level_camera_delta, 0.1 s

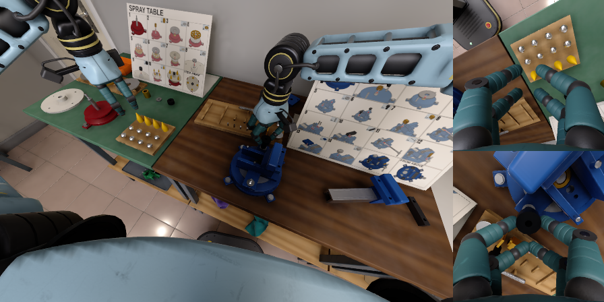R 113 360 302, 0 100 0, -94 0 -35, 24, tips 19 -20 130, 19 20 130, -19 6 125, -19 -5 125. L -277 272 334, 0 100 0, -66 0 75, 16, tips 19 17 131, 19 -16 131, -19 -16 131, -19 16 131. Base. Camera 453, 0 83 56, 100 0 0

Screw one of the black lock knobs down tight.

R511499500500566500486t500505499i500492498m500497499r500503499 L500500499t500499500i500500500m500500500r500500500 B500500500
